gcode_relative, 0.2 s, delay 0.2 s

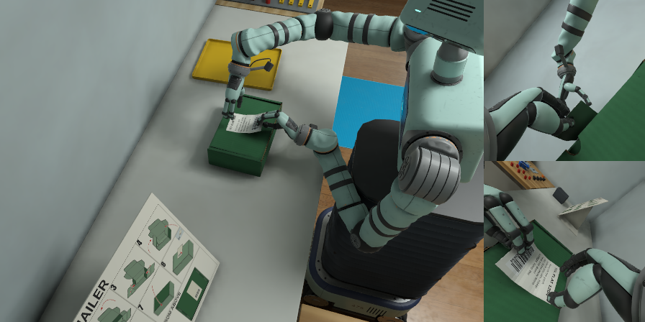R 573 -10 916, -1 0 -100, 20 98 0, 40, tips 13 13 104, 18 65 106, 4 65 105. L 486 5 905, 91 -1 -42, -42 6 -91, 0, tips 13 -35 104, 18 -43 104, 3 -42 105. Base. Camera 326 817 1812, 16 -58 -80, -96 -27 1

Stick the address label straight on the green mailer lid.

T1 G91 G1 X-0.2 Y0.4 Z-12.1 A0.0 B0.0 C0.0 S40.4
